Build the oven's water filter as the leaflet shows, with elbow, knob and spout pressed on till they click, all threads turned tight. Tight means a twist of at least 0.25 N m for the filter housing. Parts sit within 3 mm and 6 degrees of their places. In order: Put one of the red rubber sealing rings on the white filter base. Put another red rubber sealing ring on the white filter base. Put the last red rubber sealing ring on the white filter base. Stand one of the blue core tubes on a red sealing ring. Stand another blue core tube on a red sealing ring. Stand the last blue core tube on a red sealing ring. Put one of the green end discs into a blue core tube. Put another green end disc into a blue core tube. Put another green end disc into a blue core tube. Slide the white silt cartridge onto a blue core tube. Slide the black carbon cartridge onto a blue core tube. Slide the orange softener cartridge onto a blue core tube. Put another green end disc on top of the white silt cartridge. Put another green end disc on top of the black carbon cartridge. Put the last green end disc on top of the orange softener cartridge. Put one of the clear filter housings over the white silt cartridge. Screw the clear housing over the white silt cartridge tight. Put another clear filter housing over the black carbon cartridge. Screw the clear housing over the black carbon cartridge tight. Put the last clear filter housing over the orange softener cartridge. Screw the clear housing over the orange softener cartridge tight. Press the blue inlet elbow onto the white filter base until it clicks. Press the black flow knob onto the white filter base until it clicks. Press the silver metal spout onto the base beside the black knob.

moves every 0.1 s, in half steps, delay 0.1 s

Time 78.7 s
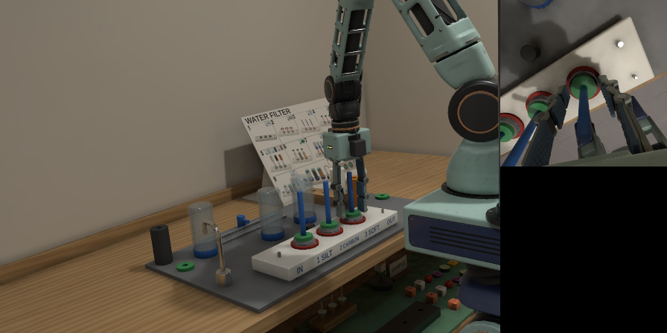C513 R549605566500600500588500547052e564463519

hold
hold
R500478500
R500452500
R500422500
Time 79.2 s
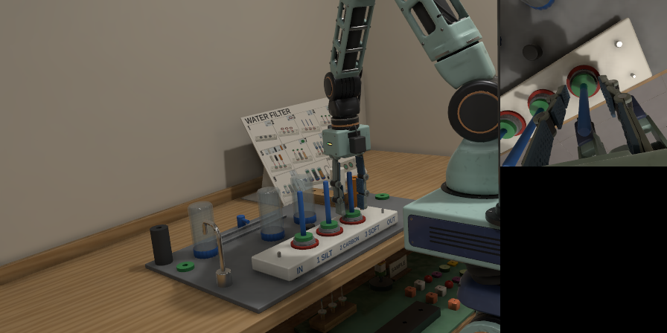C513 R549600566500600500588500548052e568460515

R499402501
R499396507
R501402514
R503424532
R503450551
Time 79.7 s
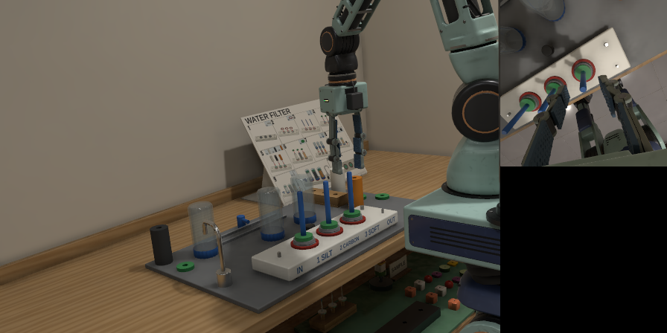C513 R550575570500600500588500548052e584454506

R503482578
R503506599500500500503
R504520610
R504526616
R504530616
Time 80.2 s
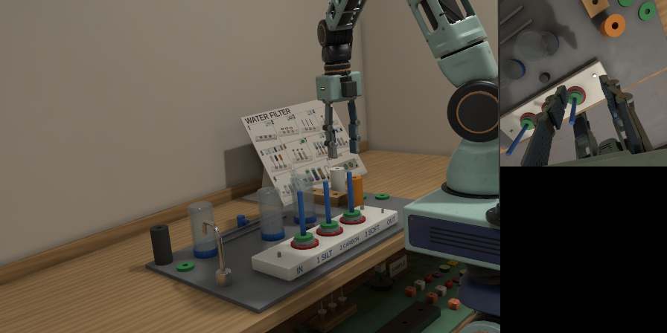C513 R551575596500600499588500548055e568462522

R504530616
R505530617
R505530617
R505530614e480574586
R502530612e488578583
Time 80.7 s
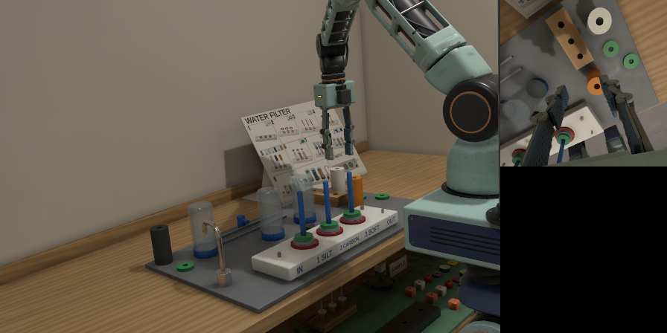C513 R552583627500600499588501548055e560480547

R501526598
R503520581
R503514556
R501510538
R498504517
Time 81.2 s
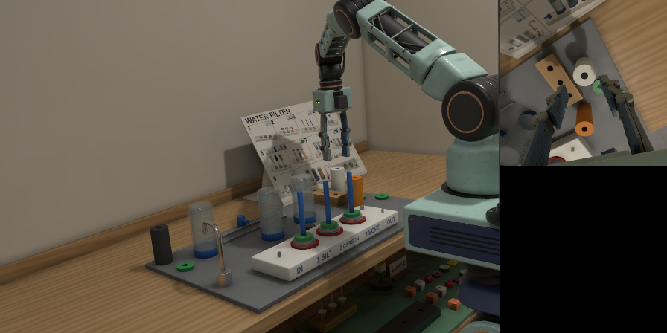C513 R553589646500600499588500548055e561496562

hold
hold
hold
R500520500
R500540500
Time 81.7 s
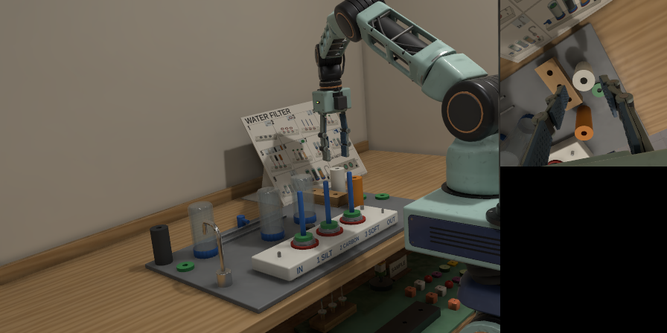C513 R553590647500600500588500548055e561496563

R499556501
R500558500
R500546500
R500530500
R500514500
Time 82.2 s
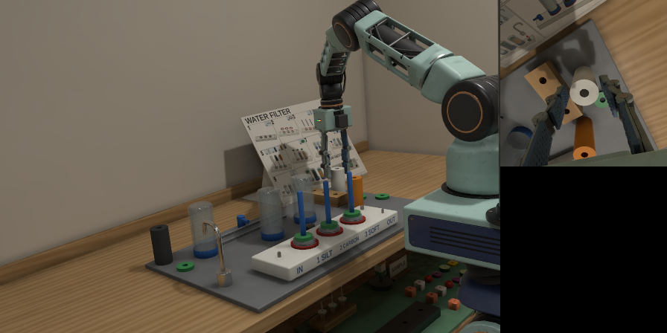C513 R553603647500600500588500548055e560501565

hold
hold
R500500500500500500478
hold
hold
hold
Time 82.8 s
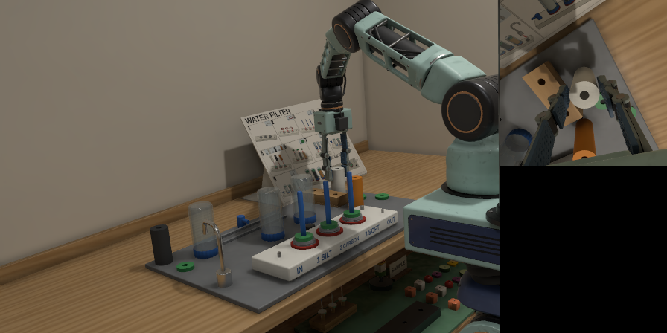C513 R553604647500600500588500548041e560502565

hold
hold
hold
hold
R500476497
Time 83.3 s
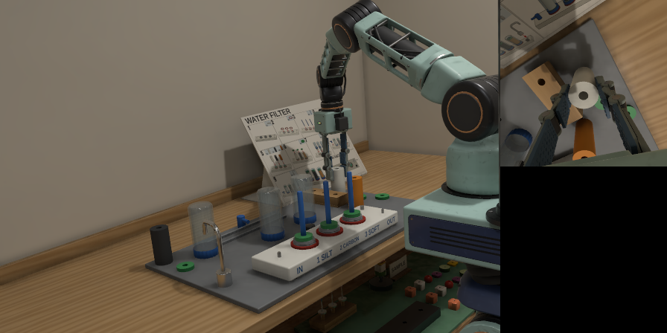C513 R553604647500600500588500548041e560502565

R498450493
R493426481
R488418465
R483420447
R480426432e488434433
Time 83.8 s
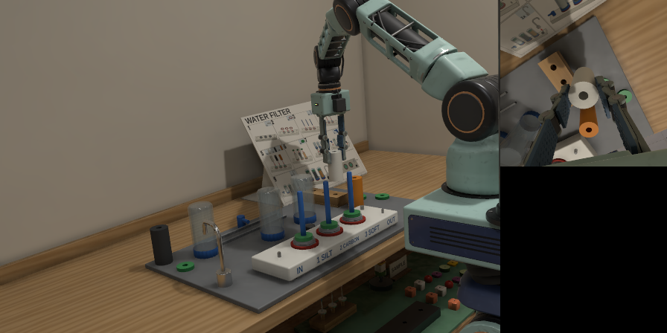C513 R550585639499600500588500548041e560488556

R474434415
R467440399
R467450390
R465458386
R463466385
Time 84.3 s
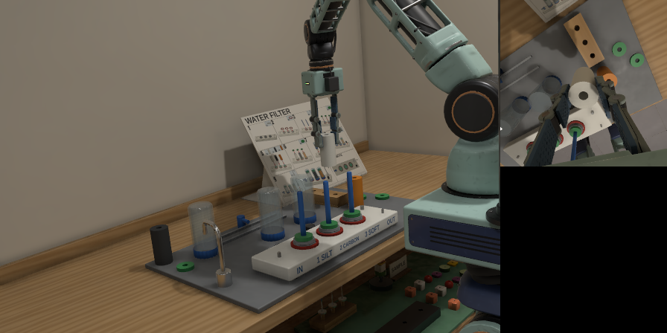C513 R542570612499600501588500548041e561469532

R463472385
R463476382
R462480380
R462482380
R462482383
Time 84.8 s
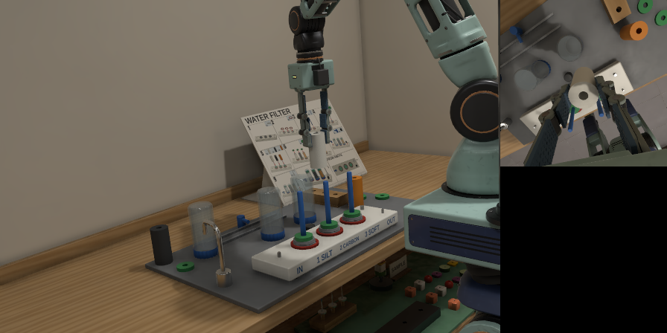C513 R532564580500600501588500548041e572458510

R462480383
R462482383
R462484383
R463488385
R467496399
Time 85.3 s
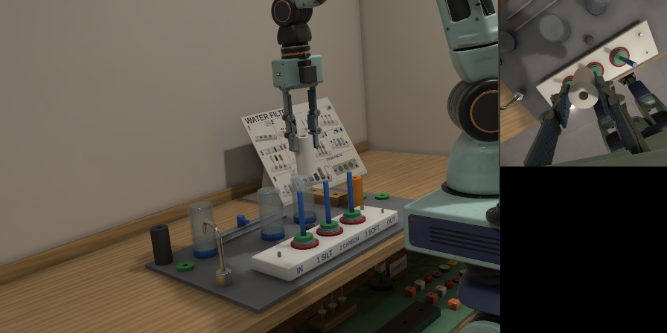C513 R522559549500600501588500548041e586453500

R474508418
R481518449
R491520474
R497514492
hold
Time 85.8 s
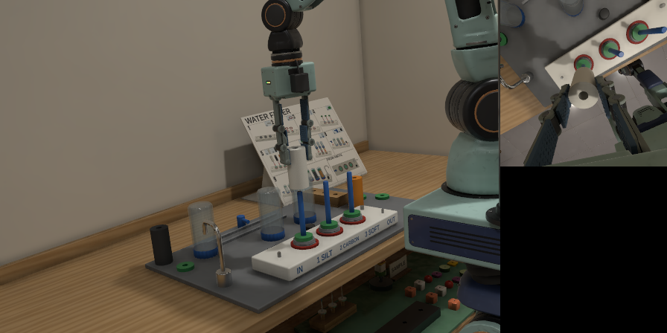C513 R518563536500600500588500548041e587453499

hold
hold
R500502500
R500506500
R501510499
R500510500
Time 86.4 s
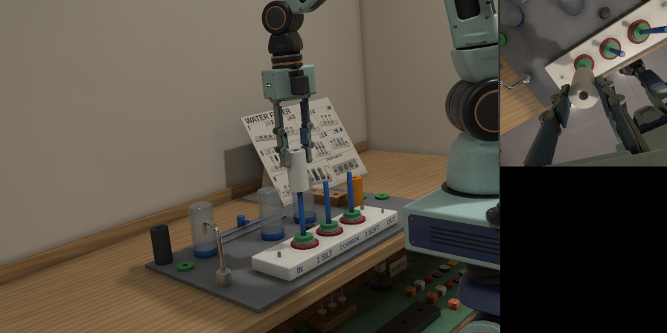C513 R518564536500600500588500548041e586453499

R500510500
R500510500
R500508500
hold
hold
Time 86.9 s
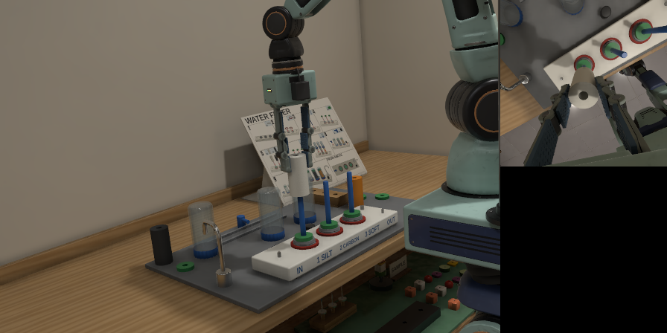C513 R518566536500600500588500548041e585453499

hold
R500522500
R500544500
R500556500
R500558500
R501560499e457512497
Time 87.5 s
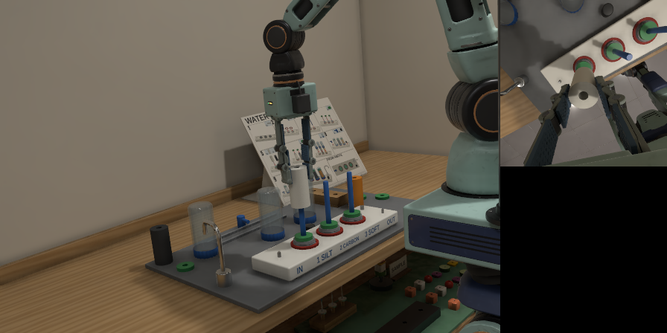C513 R518576536500600500588500548041e577455500

R500558500
R500550500
R500536500500500500512
R500520500
hold
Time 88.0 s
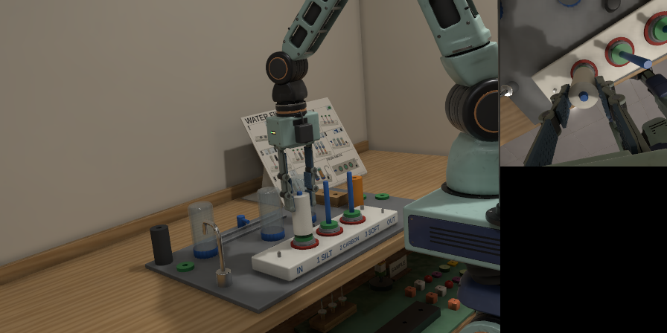C513 R518589536501600500588500548047e568458500

hold
hold
hold
R500478500
R500454500
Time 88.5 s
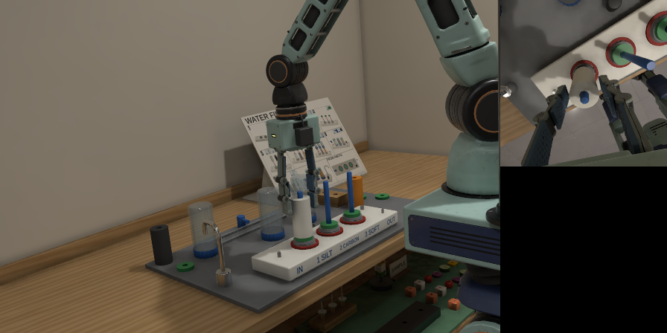C513 R518588536500600500588500548053e570457500

R496438502
R488436505500496500500
R467446513500484500500
R445460520500470500500
R428472527501456499500
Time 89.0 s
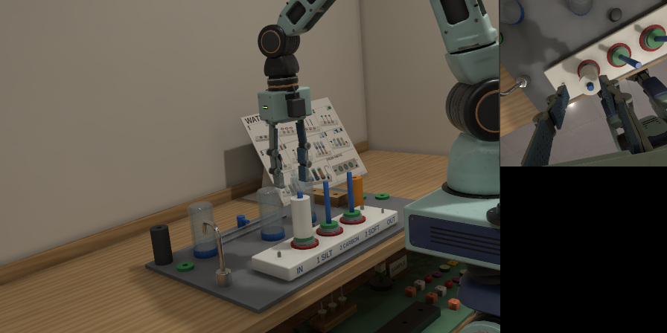C513 R511573538500600500582500558053e574456499

R421480529501446499500
R418482532500442500500
R421482532499444501500
R429482528499452501500
R440486522501464501500
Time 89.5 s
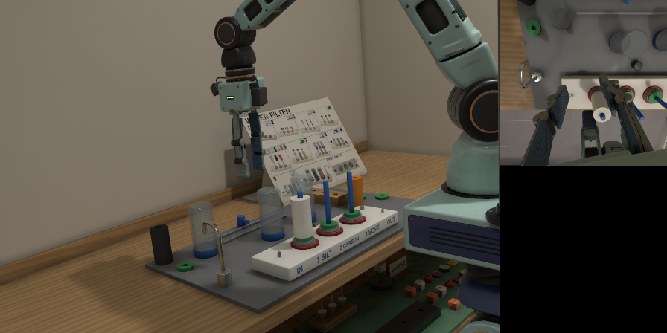C513 R490567546501600499544500590053e558463504

R456490517501476501500
R472494510501488501500
R486496506
hold
hold
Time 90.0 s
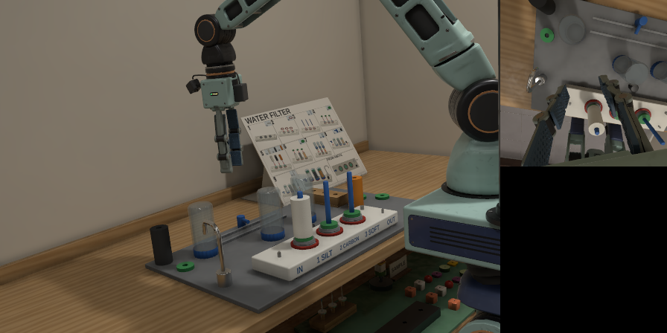C513 R483566549500600500533500594053e553466506

hold
B500502500
R499500499 B500508500
B500517500
B499524500
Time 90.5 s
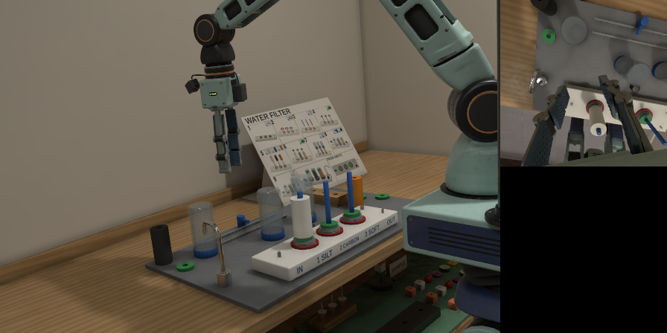C513 R480566547500600500533500594053e551465504

B499527501
B500526501
B501521500
B500513500
hold
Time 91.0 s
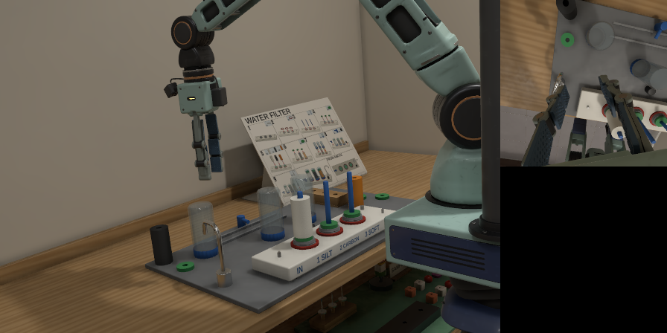C513 R471566538500600501533499594053e542466495

hold
hold
hold
hold
hold
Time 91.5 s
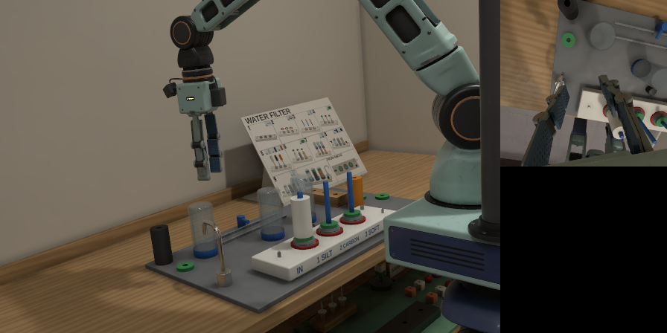C513 R472566538500600500533500594053e542466495

R481510507
R458524517500502500503
R431540527
R413550535500502500500
R403556540500504500500
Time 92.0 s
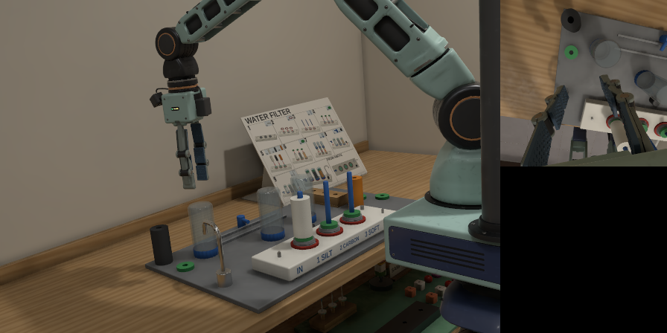C513 R458573543501600500534500594056e529476500

R404558538
R417554533500504503500
R434548527
R454536518
R474528511
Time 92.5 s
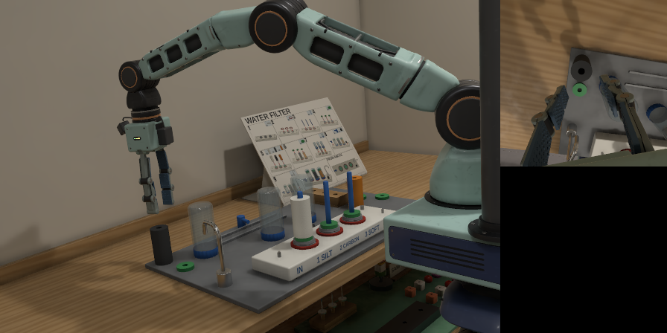C513 R438587551501600500537500593056e513500510

R489512503
hold
R500498500
hold
R500504500
